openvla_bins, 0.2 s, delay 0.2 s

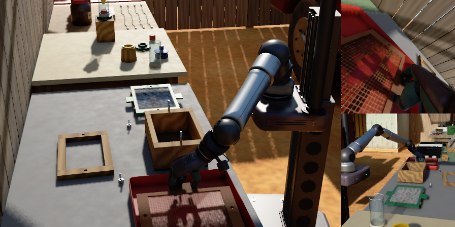R 35 236 1459, -6 83 55, -99 2 -14, 18, tips 15 24 123, 16 67 124, 7 46 78, -10 40 59, -21 39 53. Base. Camera 870, 0 -90 -44

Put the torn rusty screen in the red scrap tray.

128 128 128 128 128 128 137 128 113 128 127 144 128 128 127 126 128 128 129 128 128 130 128 128 128
